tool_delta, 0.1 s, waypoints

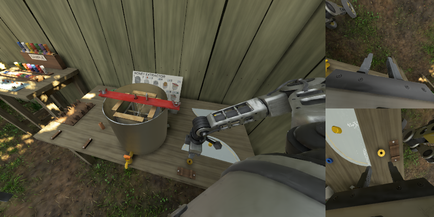R 147 542 250, 0 100 0, -25 0 -97, 47. L -554 470 59, 0 100 0, -99 0 14, 40. Base. Head -28 44. Camera 670, 0 69 72, 100 0 0

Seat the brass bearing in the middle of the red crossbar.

R509508549500498509500 L500500500500500500500 B500500500
